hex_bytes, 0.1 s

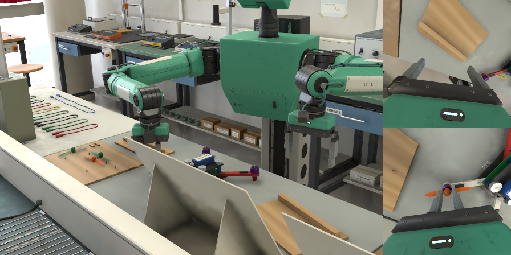R -147 609 1422, 0 100 0, 100 0 -8, 25. L 293 510 1171, 0 100 0, -79 0 61, 110. Base. Camera 680, -1 33 94, 100 4 0

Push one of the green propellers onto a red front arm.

8307C1787801803834C62800800800800800800000800800800
